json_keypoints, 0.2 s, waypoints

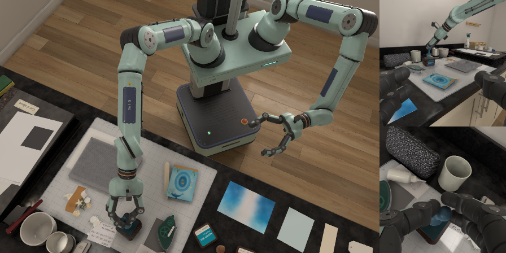R 718 -741 1046, 63 -33 -71, -25 -94 23, 5, tips 0 -15 176, 15 6 176, -15 19 178. L 598 -160 1076, 4 -100 -3, -99 -4 11, 96, tips 0 60 176, 15 -59 178, -15 -58 178. Camera 961 -616 2149, -42 18 -89, 34 94 3
{"right": {"points": [642.6, -701.3, 1131.1, 720.6, -729.6, 1043.6, 714.5, -752.9, 1049.2], "thumb": [0.0, -14.5, 176.3], "index": [15.2, 6.4, 176.2], "middle": [-15.2, 19.0, 177.8]}, "left": {"points": [593.6, -40.3, 1079.9, 540.4, -162.5, 1082.4, 655.6, -157.8, 1069.0], "thumb": [0.0, 60.2, 176.5], "index": [15.2, -58.9, 177.9], "middle": [-15.2, -57.9, 178.3]}}

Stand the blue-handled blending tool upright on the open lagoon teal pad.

{"right": {"points": [642.6, -701.2, 1117.1, 720.1, -731.8, 1030.2, 715.2, -750.6, 1034.7], "thumb": [0.0, -7.5, 173.4], "index": [15.2, 6.5, 176.8], "middle": [-15.2, 10.4, 175.2]}, "left": {"points": [593.8, -39.9, 1079.6, 540.5, -162.1, 1082.2, 655.8, -157.4, 1068.8], "thumb": [0.0, 60.3, 176.4], "index": [15.2, -58.5, 178.0], "middle": [-15.2, -57.1, 177.9]}}
